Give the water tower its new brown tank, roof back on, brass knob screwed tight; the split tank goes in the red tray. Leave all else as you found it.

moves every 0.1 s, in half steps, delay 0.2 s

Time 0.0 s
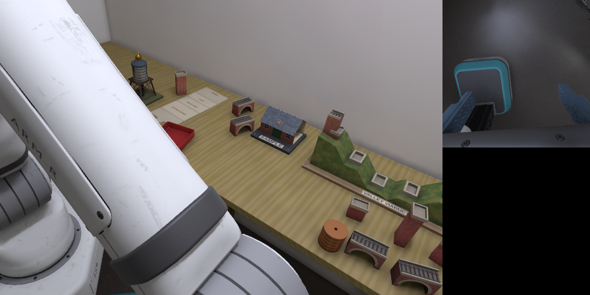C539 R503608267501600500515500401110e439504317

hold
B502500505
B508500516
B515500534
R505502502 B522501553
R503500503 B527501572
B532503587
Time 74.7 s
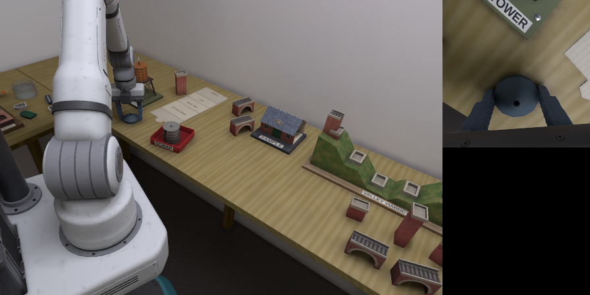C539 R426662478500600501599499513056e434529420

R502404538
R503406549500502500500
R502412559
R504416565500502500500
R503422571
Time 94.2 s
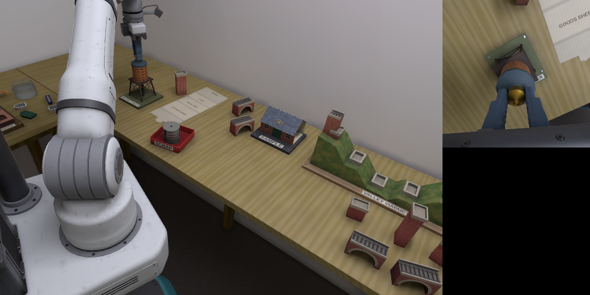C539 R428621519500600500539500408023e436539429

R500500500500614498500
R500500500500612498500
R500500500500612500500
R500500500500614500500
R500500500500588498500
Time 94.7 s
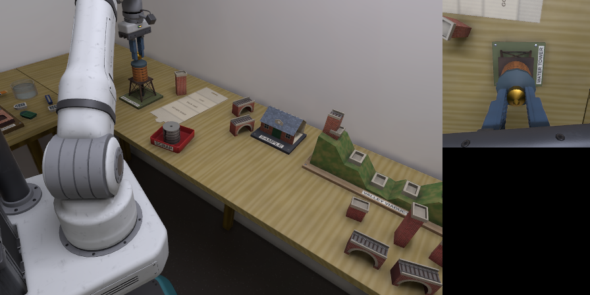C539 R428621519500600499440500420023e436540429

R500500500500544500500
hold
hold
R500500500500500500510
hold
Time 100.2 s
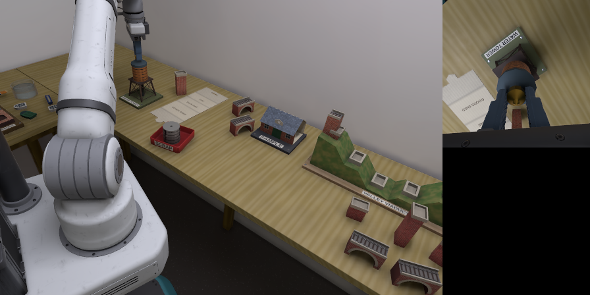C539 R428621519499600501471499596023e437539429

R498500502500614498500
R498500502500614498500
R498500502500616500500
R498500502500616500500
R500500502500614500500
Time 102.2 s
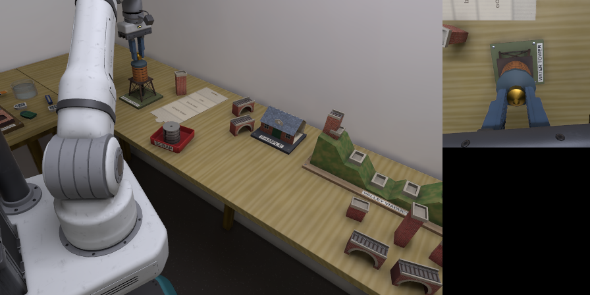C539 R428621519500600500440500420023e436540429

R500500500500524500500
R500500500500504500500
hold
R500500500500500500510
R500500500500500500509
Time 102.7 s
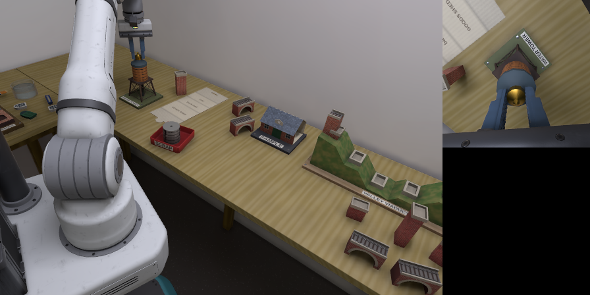C539 R428621519500600499405499469023e436540429

hold
R500500500
R500500500500492500500
R500500500500454500500
R500500500500412500500
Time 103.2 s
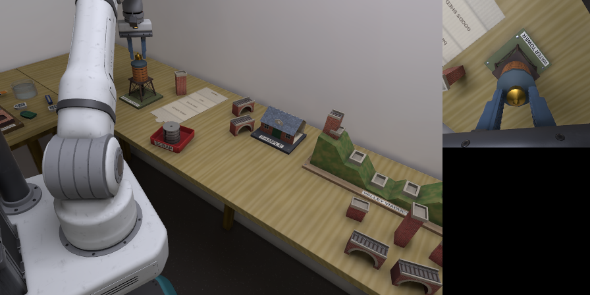C539 R428621519500600499405499470032e436540429

R500500500500392500500
R500500500500388500500
R500498500500386502500
R500498498500386502500
R500500500500388500500
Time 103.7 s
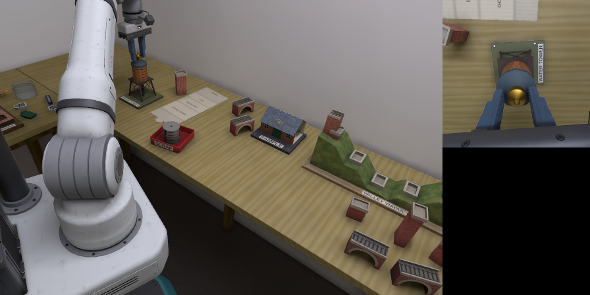C539 R428622519501600500450500413032e436540429

R500500500500388500500
R500500500498386500500
R502500500498386500500
R500500500500388500500
R500500500500388502500
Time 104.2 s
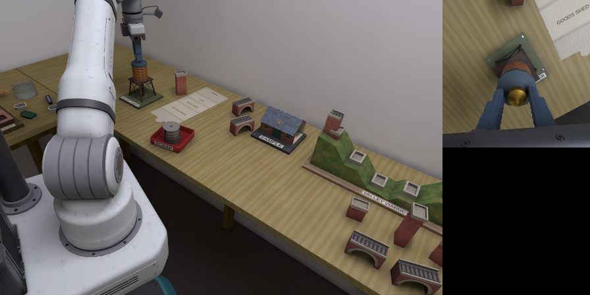C539 R428621519501600500551500414032e436540429

R500498498500386502500
R500500500500386500500
R500500500500388500500
R498500500500388500500
R500500500500386500500
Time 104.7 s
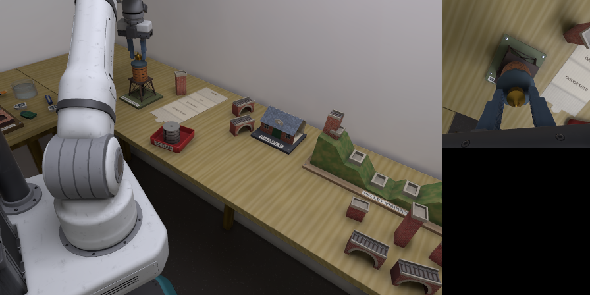C539 R428621519500600501600500500032e436539429

R500498500500386500500
R500498500500388502500
R500500500500388502500
R500500500500386500500
R500500500500386500500
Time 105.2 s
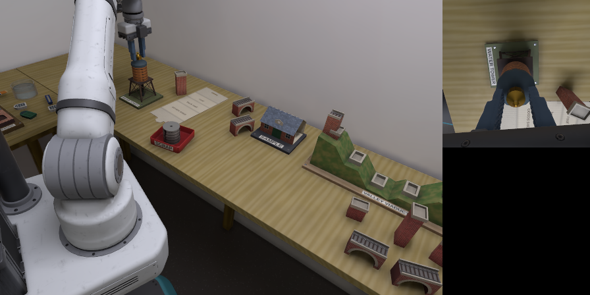C539 R428621519499600501550499587032e436539429

R500500498500386500500
R500500498500388500500
R500498500500388500500
R498500500500386500500
R500500500500386500500
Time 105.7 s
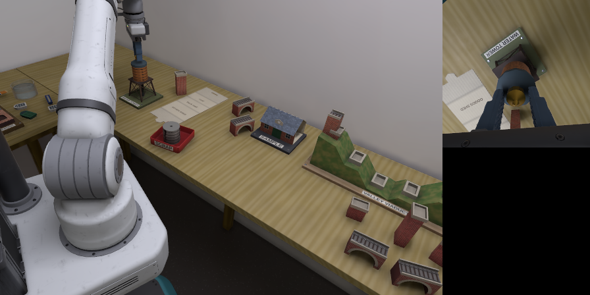C539 R428621519499600500450499587032e436539429

R500500500500396502500
R500500500500434502500
R500500500500476500500
hold
R500498500500500500468
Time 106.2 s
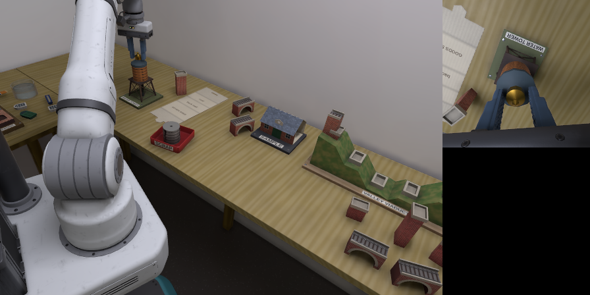C539 R428622519499600500401499514032e436540429

hold
hold
hold
R498500500500508500500
R498500500500546500500
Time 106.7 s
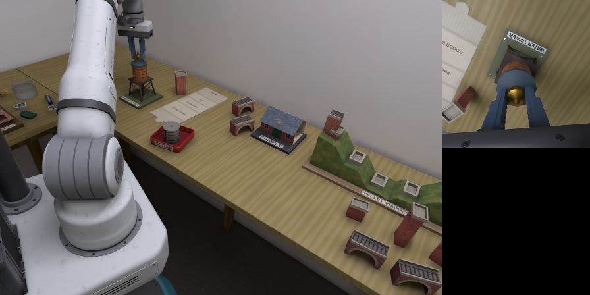C539 R428621519499600500401499512023e436540429

R498500500500588500500
R498500500500608498500
R498500500500614498500
R498500500500614498500
R498500500500614500500
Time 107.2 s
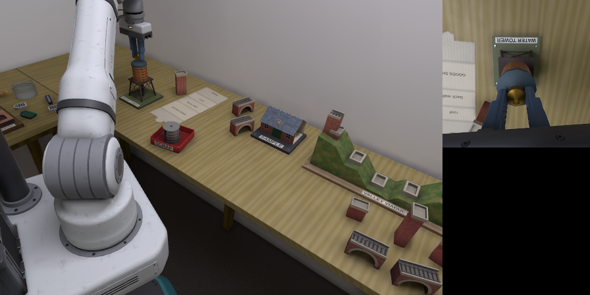C539 R428621519499600500421499561023e437539429

R498500500500614500500
R498500502500614500500
R498500502500614498500
R498500502500616498500
R498500502500616500500
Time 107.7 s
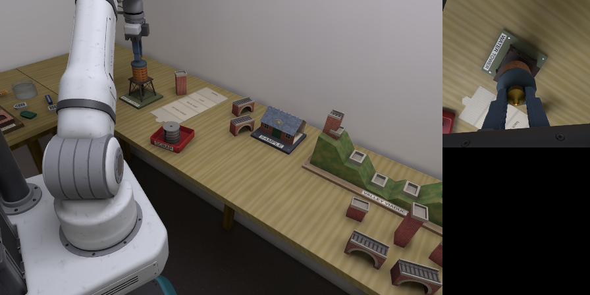C539 R428621519499600501512499599023e437539429

R498500502500614500500
R498500502500614500500
R498500502502614498500
R500500504500614498500
R500500502500614498500
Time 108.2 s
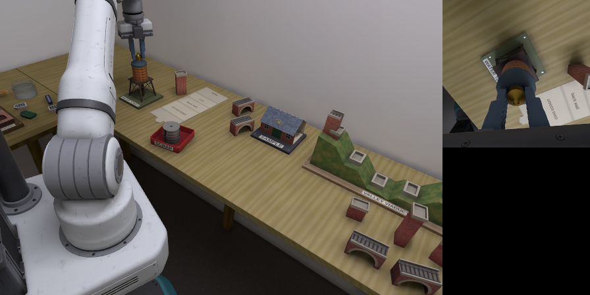C539 R428621519500600500592500539023e436539429

R500500502502614498500
R500500502502614498500
R500500502500616498500
R500500502500614498500
R502500502500614498500
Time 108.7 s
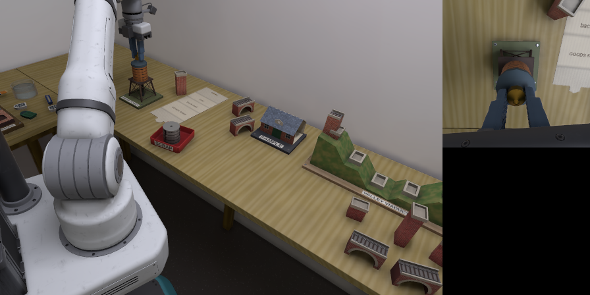C539 R428622519500600500580500440023e436539429

R502500502500614498500
R502500502500614498500
R502502500500614498500
R502502500500614498500
R500502500500612500500
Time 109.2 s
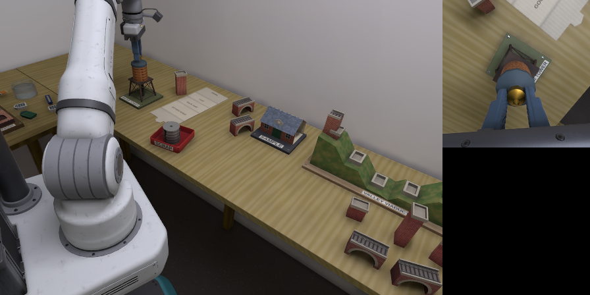C539 R428622519500600500498500400023e436540429

R500502500500612498500
R500502500500606498500
R500502500500568500500
hold
hold
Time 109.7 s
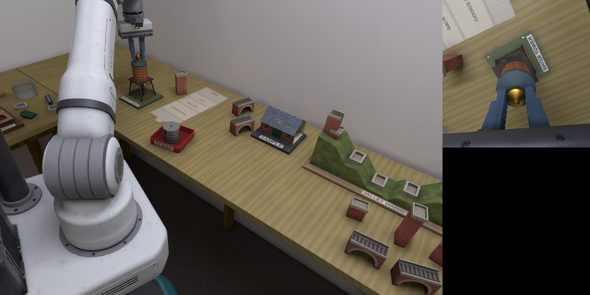C539 R428622519500600499413499451023e436540430

R500500500500500500500
hold
hold
R500500500500498500510
R500500500500498500509
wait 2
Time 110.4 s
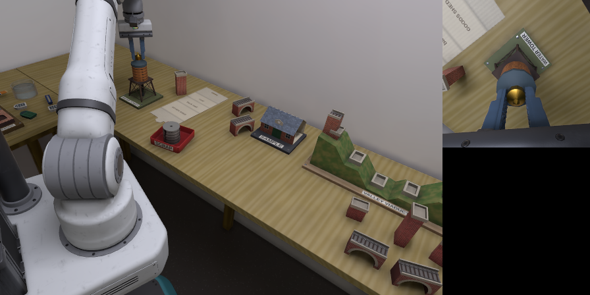C539 R428622519499600499405499470023e436540430

R500500500500494500500
R500500500500458500500
R500500500500416500500
R500500500500394500500
R500500498500388500500
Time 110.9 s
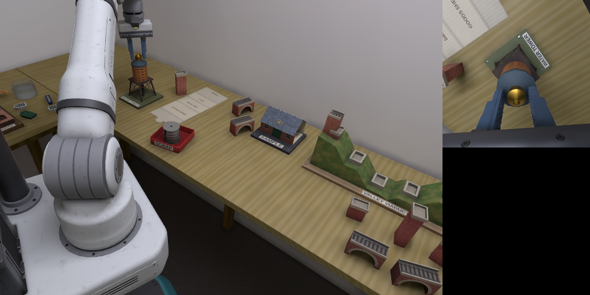C539 R428622519500600499409499457032e436540430

R500500498500388502500
R500498500500388502500
R500498500500386500500
R500500500500386500500
R500500500500388500500
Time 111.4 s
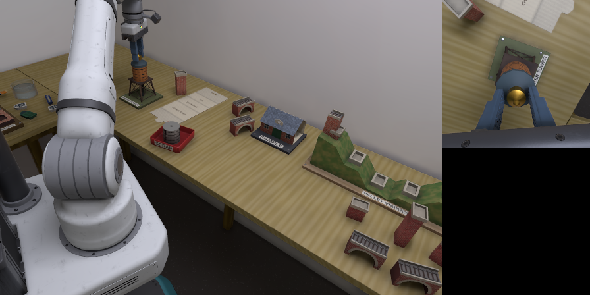C539 R428622519500600500488500401032e436540429

R500500500500388500500
R500500500498386500500
R500500500498386500500
R500500500500386502500
R500500500500388502500
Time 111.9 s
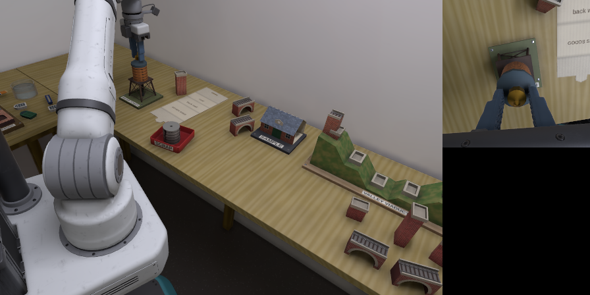C539 R428622519501600500580499440032e436539429

R500498500500388500500
R500500500500386500500
R500500500500386500500
R500500500500388500500
R500500500500388500500
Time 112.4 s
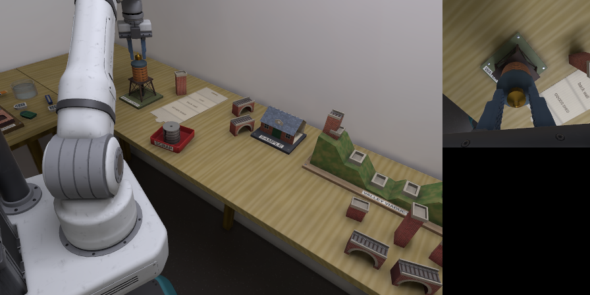C539 R428622519500600501596499529032e436539429

R500500498500386502500
R500498498500386502500
R500498500500388500500
R500500500500388500500
R498500500500386500500
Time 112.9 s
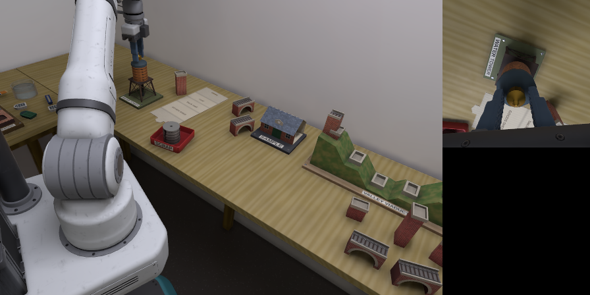C539 R428622519499600501512500599032e437539429

R500500500500388500500
R500500500500396500500
R500500500500434500500
hold
hold
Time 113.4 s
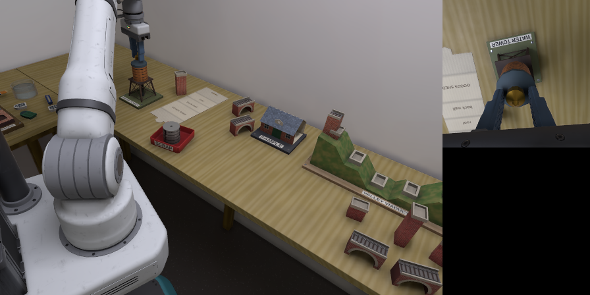C539 R428622519499600500422500563032e436540429

R500500500500500500468
hold
hold
hold
R498498500500504500500
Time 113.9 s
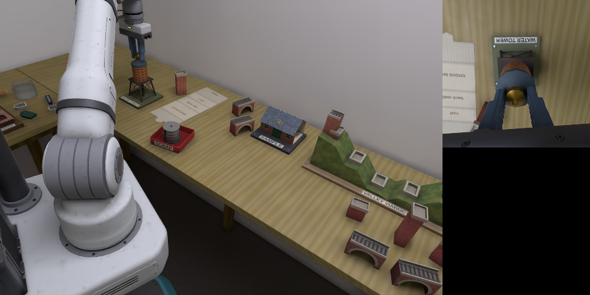C539 R428622519500600500416500554025e436540429

R498498500500522500500
R498498500500546500500
R498498500500578500500
R498498500500600500500
R498498500500612500500
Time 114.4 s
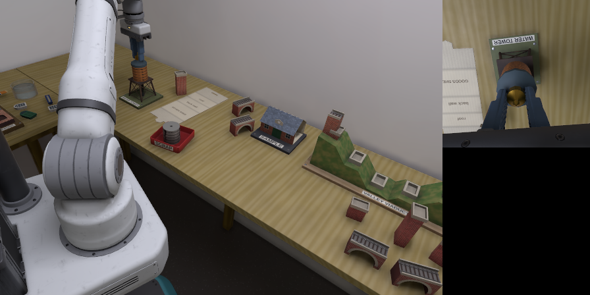C539 R428622519500600500426500567023e436540429

R498500502500614498500
R498500502500614498500
R498500502500614498500
R498500502500614500500
R498500502500614500500
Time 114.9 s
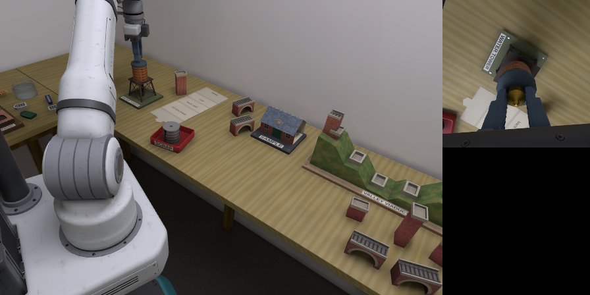C539 R428622519500600500515500599023e436539429

R498500502502616500500
R498500502502616498500
R500500502500614498500
R500500502500614498500
R500500502500614498500
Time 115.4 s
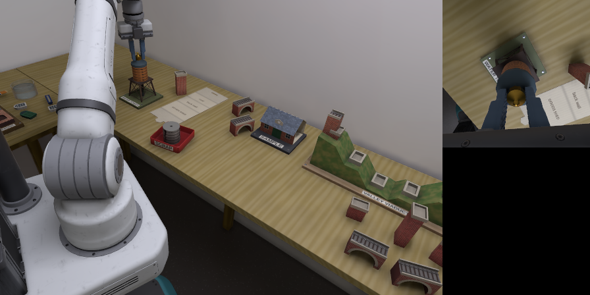C539 R428622519500600500593500537023e436539429

R500500502500614498500
R500500502500614498500
R500500502500616498500
R500500502500616498500
R500500502500614496500
